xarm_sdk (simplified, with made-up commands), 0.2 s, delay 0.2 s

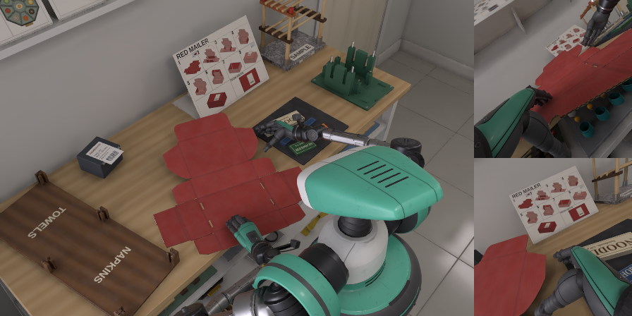R 629 -370 57, 48 70 -53, 82 -57 -1, 96, tips 15 -12 123, 21 106 124, 4 106 125, -12 107 121, -25 105 101. L 410 -37 -20, 52 -15 -84, -80 24 -54, 96, tips 16 12 123, 21 -106 124, 4 -108 125, -13 -106 121, -28 -104 102. Base. Camera -235 674 1330, 48 -51 -71, -72 -69 0
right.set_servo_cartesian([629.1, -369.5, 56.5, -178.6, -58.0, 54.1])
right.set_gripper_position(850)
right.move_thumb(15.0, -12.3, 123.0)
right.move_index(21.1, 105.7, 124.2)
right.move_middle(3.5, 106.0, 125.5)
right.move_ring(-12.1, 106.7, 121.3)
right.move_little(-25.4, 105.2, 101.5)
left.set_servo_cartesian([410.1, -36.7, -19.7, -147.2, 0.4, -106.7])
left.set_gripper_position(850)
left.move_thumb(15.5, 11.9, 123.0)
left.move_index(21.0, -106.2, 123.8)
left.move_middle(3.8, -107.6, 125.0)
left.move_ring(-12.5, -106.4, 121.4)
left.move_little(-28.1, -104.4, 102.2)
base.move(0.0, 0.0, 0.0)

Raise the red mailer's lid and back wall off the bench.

right.set_servo_cartesian([629.3, -369.0, 53.0, -177.0, -57.9, 52.8])
right.move_thumb(15.0, -12.5, 123.1)
right.move_index(21.1, 105.6, 124.3)
right.move_middle(3.6, 106.2, 125.5)
right.move_ring(-12.6, 106.7, 121.6)
right.move_little(-33.4, 105.5, 101.4)
left.set_servo_cartesian([409.3, -35.9, -26.6, -148.9, 0.5, -106.8])
left.set_gripper_position(768)
left.move_thumb(15.6, 12.0, 123.5)
left.move_index(21.2, -90.9, 127.2)
left.move_middle(4.8, -96.5, 127.0)
left.move_ring(-12.5, -106.9, 121.6)
